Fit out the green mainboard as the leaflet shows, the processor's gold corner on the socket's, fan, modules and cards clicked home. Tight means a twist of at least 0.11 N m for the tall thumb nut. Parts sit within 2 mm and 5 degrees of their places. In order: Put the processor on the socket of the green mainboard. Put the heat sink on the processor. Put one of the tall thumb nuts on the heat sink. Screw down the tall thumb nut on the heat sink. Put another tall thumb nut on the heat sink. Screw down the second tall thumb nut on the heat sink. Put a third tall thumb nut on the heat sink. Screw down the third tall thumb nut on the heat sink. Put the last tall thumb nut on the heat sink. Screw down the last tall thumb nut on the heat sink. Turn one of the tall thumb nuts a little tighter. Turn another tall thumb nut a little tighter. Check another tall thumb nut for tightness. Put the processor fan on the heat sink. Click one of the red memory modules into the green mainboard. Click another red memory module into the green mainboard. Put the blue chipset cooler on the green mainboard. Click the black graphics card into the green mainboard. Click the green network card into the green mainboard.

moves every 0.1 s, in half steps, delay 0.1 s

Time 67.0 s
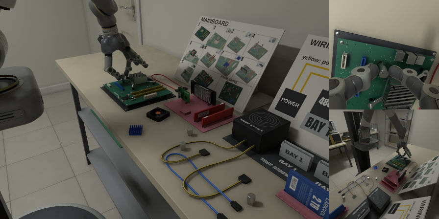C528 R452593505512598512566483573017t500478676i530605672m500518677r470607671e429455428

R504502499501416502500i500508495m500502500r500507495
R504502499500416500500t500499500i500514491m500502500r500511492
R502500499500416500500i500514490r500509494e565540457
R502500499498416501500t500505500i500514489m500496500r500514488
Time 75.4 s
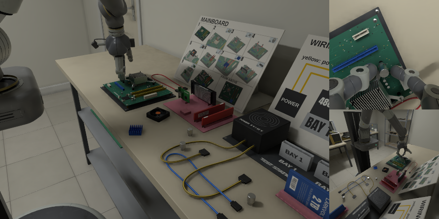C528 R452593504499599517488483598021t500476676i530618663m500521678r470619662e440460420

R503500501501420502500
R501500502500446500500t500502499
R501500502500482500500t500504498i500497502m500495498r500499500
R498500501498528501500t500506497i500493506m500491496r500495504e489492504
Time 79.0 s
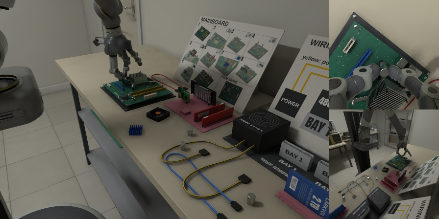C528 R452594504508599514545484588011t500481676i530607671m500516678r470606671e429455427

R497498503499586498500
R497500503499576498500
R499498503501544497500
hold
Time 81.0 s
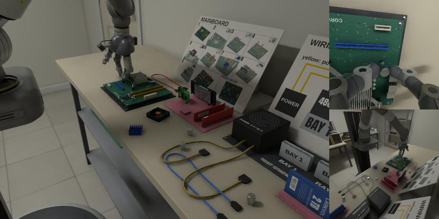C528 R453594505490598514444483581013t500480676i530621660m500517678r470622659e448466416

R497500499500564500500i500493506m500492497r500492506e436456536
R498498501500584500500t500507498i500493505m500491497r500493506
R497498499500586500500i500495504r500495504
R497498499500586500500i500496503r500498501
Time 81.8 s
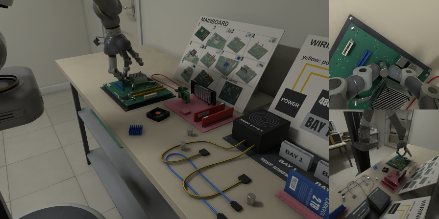C528 R452594504509599514551483584011t500481676i530607671m500516677r470608670e425454430

R499498503500586500500t500506498r500495503
R499498503499566498500t500503499m500496499r500501500
R499500503499532498500t500500499i500501500m500501500r500504498
R501500502500484500500t500498500m500502500
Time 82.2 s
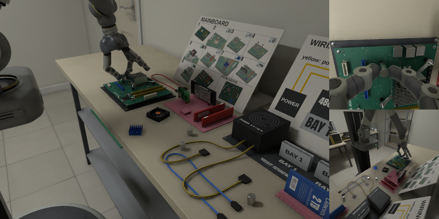C528 R452594505515599507588483545012t500481676i530606671m500516678r470605672e417453437

R502500499500440500500t500497500m500503500r500502498
R503500497500418500500t500497500m500503500r500501499e540502462
R503500497500414500500r500501499
R503500497500414500500t500498500i500502499r500501499
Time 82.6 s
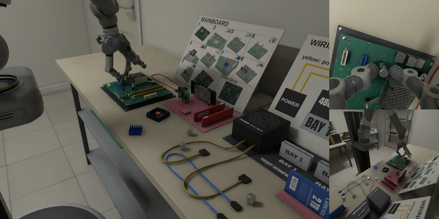C528 R452593505511599513559483579018t500478676i530607671m500519678r470602674e421453433

R502500499501414502500i500505496m500501500r500512492
R502500499501416502500i500513490m500502500r500515490
R504502499500416500500t500504500i500517486m500497500r500525482
R502502499500414500500t500506500i500514489m500496500
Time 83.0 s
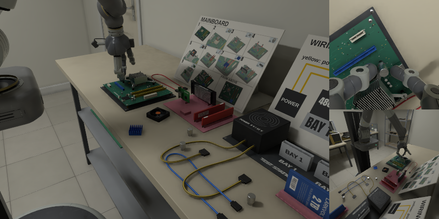C528 R452593504500599517497483599021t500476676i530614666m500521678r470608670e432456425

R503500501501414502500e571542466
R503500501501430502500t500501500m500499500
R503500501500462500500t500503498i500499501m500496498r500502498
R498500501498504501500t500505497i500494505m500491496r500497503
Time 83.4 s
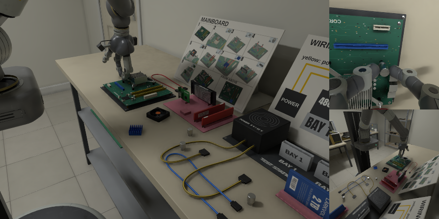C528 R453593504491598515444483581014t500480676i530625657m500518678r470623659e445463419

R497500499498552501500t500506497i500491508r500492506e452470526
R497500499500580500500t500507498i500492507r500491507
R496498499502586499500i500492506m500492498r500492506
R498498501500586500500i500492506r500492505
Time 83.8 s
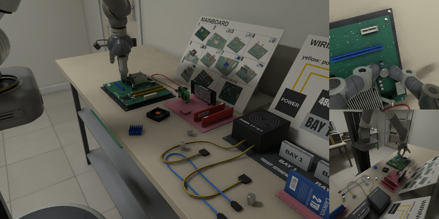C528 R453594505497599517482483597011t500481675i530617664m500516677r470614665e438459423

R498498501500584500500i500493505r500492505
R496498501499584498500m500492497r500492505
R496500501499584498500r500492505
R497500503500584500500
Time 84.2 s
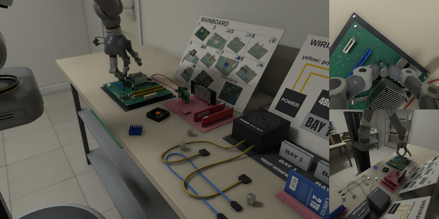C528 R452594504508599515545483588011t500481676i530607671m500516677r470605671e425454430

R499498503500584500500
R499500503499576498500t500504498i500501499m500495498
R499500503499548498500t500501500i500501500m500498500r500501499
R501500502501510497500t500499500m500501500r500502499
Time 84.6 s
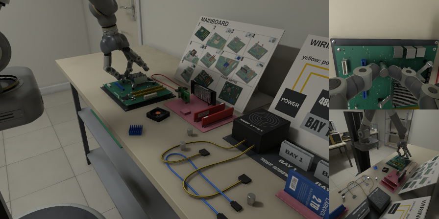C528 R452594505515599508587484547012t500481676i530605672m500516677r470601674e416453437

R500500500502464499500t500498500i500502499m500502500
R500500500500428500500t500497500m500504500
R503500497500416500500i500499501
R503500497500416500500t500498500i500499500m500502500
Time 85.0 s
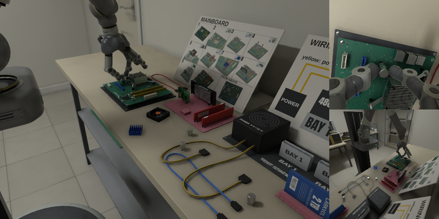C528 R452594505512599513566483573017t500478676i530607671m500519677r470603673e418452435

R502500499500416500500i500503498r500504497
R502500499500416500500t500499500i500508495m500501500r500512492
R504500499499416503500i500516488r500514491
R502500499499416503500t500505500i500518486m500496501r500519486
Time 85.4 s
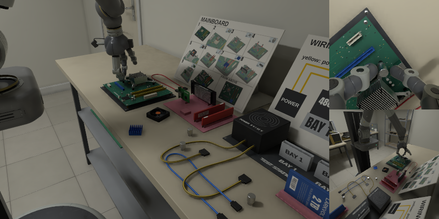C528 R452593505502599517507483598020t500477676i530609670m500520678r470609669e428454428

R503502501501416502500e563532469
R502502499500416500500t500505500r500508493e573542465
R504500501500442500500t500502499i500502498m500498499r500502498
R503500501501478502500t500504498i500498502m500495497r500498502
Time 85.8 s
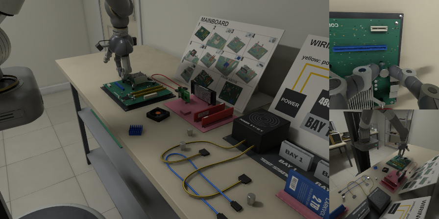C528 R453594504491599514447483583014t500480676i530624658m500517679r470624657e442461421

R498500501500524500500t500505497i500493506m500491495r500493506e479486512
R497500499500564500500i500493506r500493506
R496498499500584500500t500506498i500492506m500490497r500492506
R497498499500586500500i500492506m500491497r500492506
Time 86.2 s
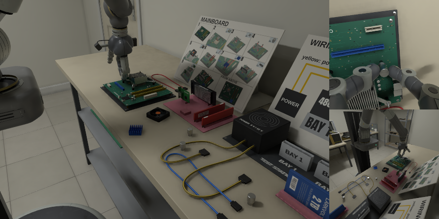C528 R453594505495599516472483594012t500481675i530618663m500516677r470618663e439460422

R498498501500584500500i500492506r500492506
R496498501500584500500i500492505r500492505
R496498501499584498500i500492505r500492505
R496498501499584498500
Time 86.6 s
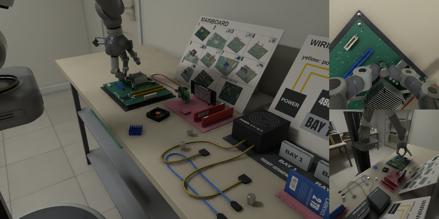C528 R452594504506599515537483592011t500481675i530608670m500516677r470608670e427454429

R499498503500584500500i500493504m500492497r500493504
R499498503500584500500
R499498503499564498500
R499498503499528498500t500507498i500497501r500496502
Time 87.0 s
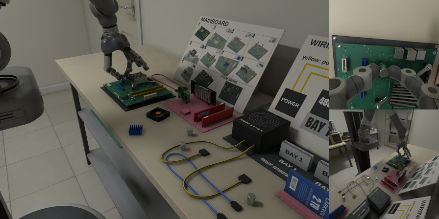C528 R452594505514599509584484552011t500481675i530601674m500516677r470601674e417453437

hold
Ri500497501r500497501
Ri500496502r500498501
Rt500503499i500498501m500496499
Rt500499500i500501499m500499500r500502499
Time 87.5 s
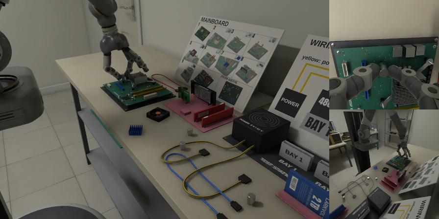C528 R452594505515599507587484546011t500481676i530597676m500516677r470597675e415453438

Rt500498500m500501500
Rt500497500m500503500
R500500500t500496500m500504500
Ri500501500m500504500
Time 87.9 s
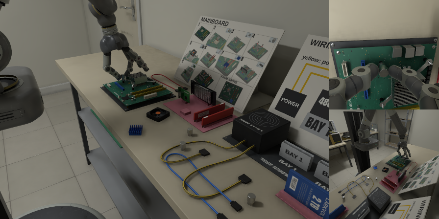C528 R452593505515599508587483546016t500478676i530598674m500518678r470599675e415453438

Ri500505498m500503500r500504498
Ri500513493m500503500r500515491
Rt500499500i500516490r500516490
Ri500516489r500516489
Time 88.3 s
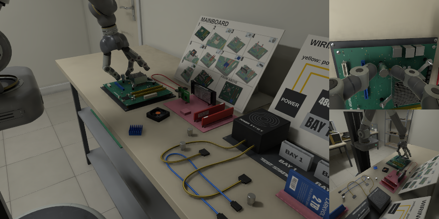C528 R452594505515599508587483547022t500476676i530606671m500522678r470607670e415453438

R500486500t500496500i500514489m500504500r500513490
R500462500i500510492
R509450484500496500500r500506495
R525456457500488500500i500503497
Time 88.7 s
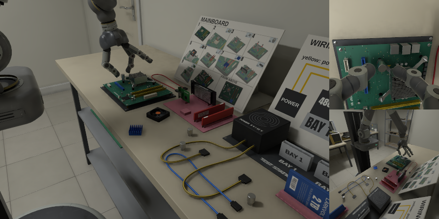C528 R452588505515599508587483547029t500473676i530622659m500525678r470622659e414451436

R544472433499480503500i500502499r500502498
R554488415497472503500
R560498406497470503500
R560500406497470503500
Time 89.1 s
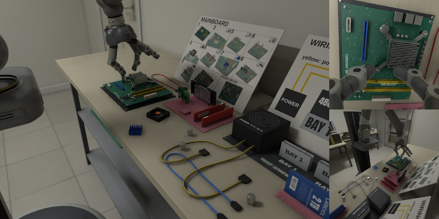C528 R463583488512599509577485562031t500472676i530625657m500526678r470624657e413447424

R562500406497470503500
R559502404497470503500
R559500404497468503500
R562500406496468501500
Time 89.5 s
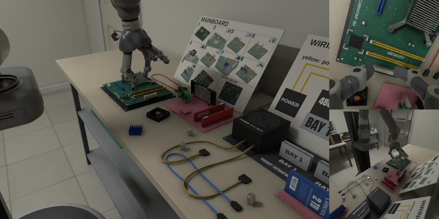C528 R476583467508599510561487578031t500472676i530625657m500526678r470625657e416446415

R562500406496470501500
R560500406496470501500
R560500406496470501500
R560500406496470501500
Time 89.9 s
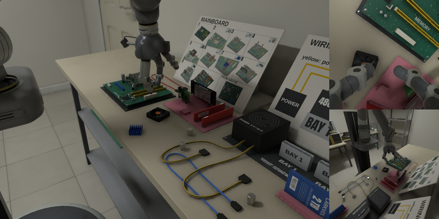C528 R490583446504599510540489591031t500472676i530625657m500526678r470625657e421447406

R560500406496470499500
R560500406496470499500
R560500406496470499500
R560500406496470501500e534522454
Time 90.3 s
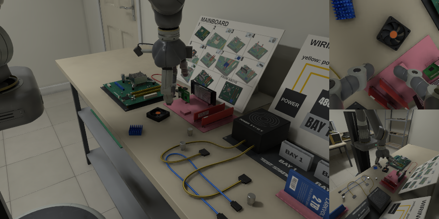C528 R503583425502600508517492598031t500472676i530625657m500526678r470625657e428451398

R552510415496472501500
R543526431497478499500
R527540456497486499500
R510546481
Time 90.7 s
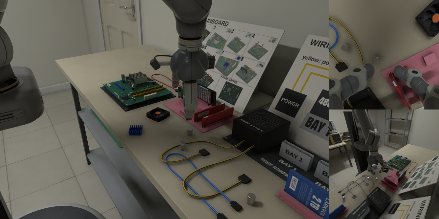C528 R514587408500600507498493600031t500472676i530625657m500526678r470625657e437456389

R501536497
R499516503
hold
hold
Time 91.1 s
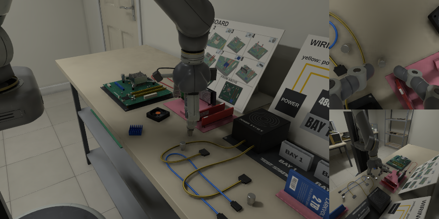C528 R515593407500600506497494600031t500472676i530625657m500526678r470625657e442460387

R503516501
R504534499
R504540499
R502534499501502497500t500505500m500496500
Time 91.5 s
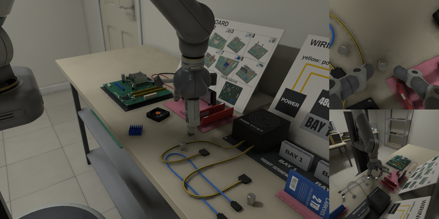C528 R515598406500600506497494600031t500472676i530625657m500526678r470625657e444462387

R500520500t500512500m500488500
Rt500512500
Rt500503499i500499501m500496499r500499501
Rt500506498i500495504m500493497r500493506
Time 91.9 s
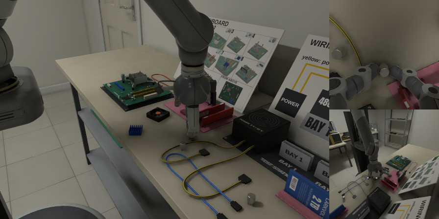C528 R516602406501600506498494600013t500481676i530625657m500517678r470625657e446464387

Ri500493506m500493497
Ri500493506r500492506
Ri500492506r500492506
R500496500i500492506m500493498r500492506
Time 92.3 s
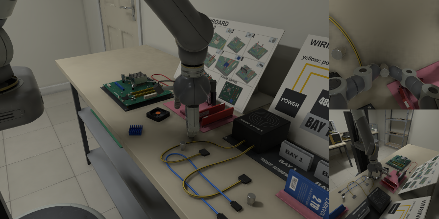C528 R515602406501600506498494600012t500481675i530618663m500517677r470617663e446464387

R500476500i500492506r500492505
R500452500i500492505r500492505
R499426503r500492505
R497410510500496500500i500497502r500492504
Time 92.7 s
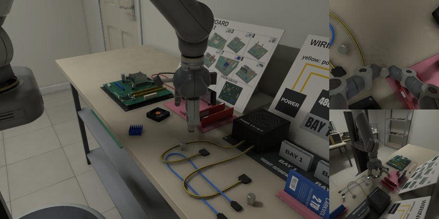C528 R515594407501600506498494600011t500481676i530608670m500516678r470607669e443461387

R487418541501492502500i500496502r500494504
R477440572501486502500
R471468596498482501500
R466490606498480501500i500497501
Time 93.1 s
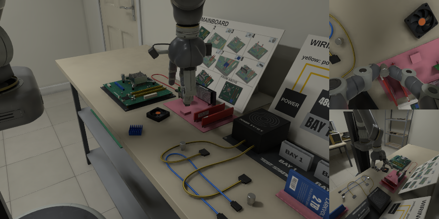C528 R512578418501600506489494599011t500481676i530603672m500516678r470601674e433454391

R465500608501480502500
R466500606501480502500
R466500606501480502500
R465500608502480499500
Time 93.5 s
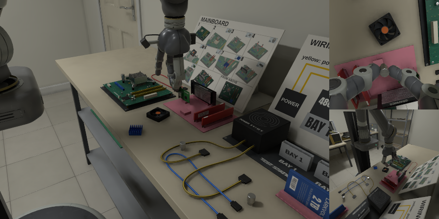C528 R504578442499600506474494596011t500481676i530601673m500516678r470600674e432453399

R466500608502480499500
R466498608500480500500
R466500608500480500500
R464500606503480501500
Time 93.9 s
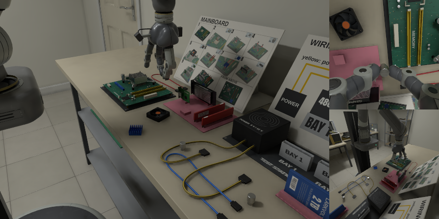C528 R496578466498600505459494591011t500481676i530601673m500516678r470600674e434454408

R466500606503480501500
R467502603500480500500
R470512594500482500500
R475526573502486499500
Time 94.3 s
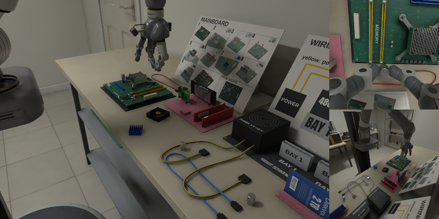C528 R488578490497600505446494584011t500481676i530601673m500516678r470600674e438458418

R486538539
R496542512502498499500
R500528500
hold
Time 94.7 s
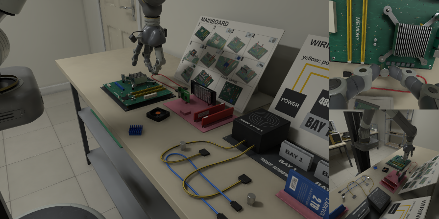C528 R485587497496600505442494581011t500481676i530601673m500516678r470600674e442463425

hold
hold
hold
R502510499
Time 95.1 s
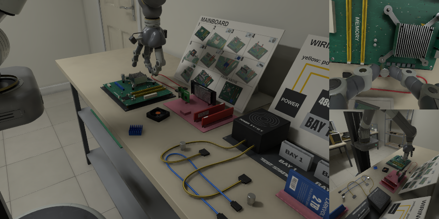C528 R486587497497600506442494581011t500481676i530601673m500516678r470600674e443463425

R501520497498502501500e513512502
R502520499
R502512499
R500508500
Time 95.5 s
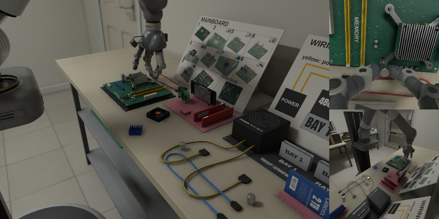C528 R486590497496600505443494582011t500481676i530601673m500516678r470600674e445465425

R500508500
R500508500
R500508500
R500508500
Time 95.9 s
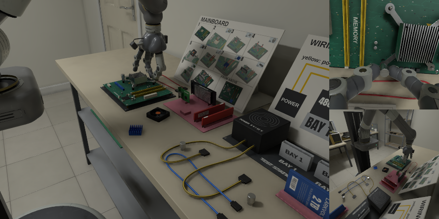C528 R486592497496600505443494582011t500481676i530601673m500516678r470600674e445466425

R500506500
hold
hold
R501502497500542500500t500506498i500498501m500492497
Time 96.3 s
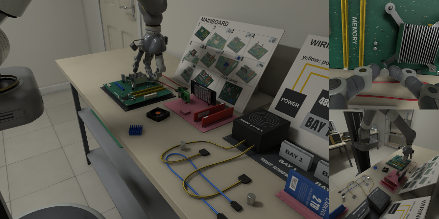C528 R486593497496600505443494582011t500481676i530601673m500516678r470600674e446466426

R501502497500586500500t500507498i500496502m500491497r500499500
R499500498500598500500t500506498i500495502r500498501
R500500500500598500500i500496502r500498501
R500500500500600500500r500497501
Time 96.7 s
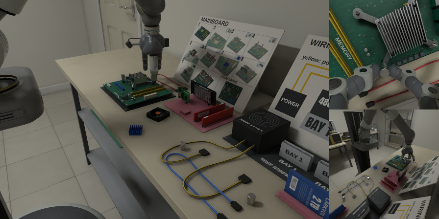C528 R486593497500600506501494600011t500482676i530597675m500516678r470599675e441464429

R498500501500600500500
R498500501500598500500
R498500501500598500500i500499501r500498501
R498500501501588497500t500504498i500499500m500494498
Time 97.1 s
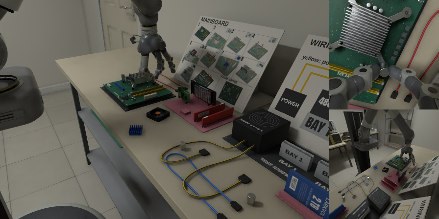C528 R486593496504600505570494571011t500482676i530596676m500516677r470596676e434461435

R498502501508552487500t500501500i500499500m500499500r500500501
R498502501510506480500t500499500i500501500m500501500r500501499
R500500500508458487500t500498500m500503500r500501499
R503502501503424497500t500497500i500501500m500504500
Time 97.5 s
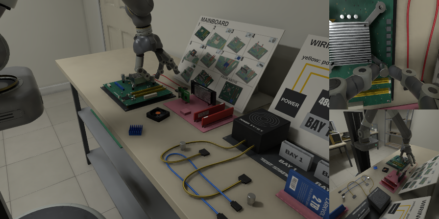C528 R485593497514599508585484550013t500480676i530596676m500517678r470596676e427458438

R504502499500412500500t500497500
R503500497500410500500
R501500497501412502500
R502500499501412502500i500508496r500508496
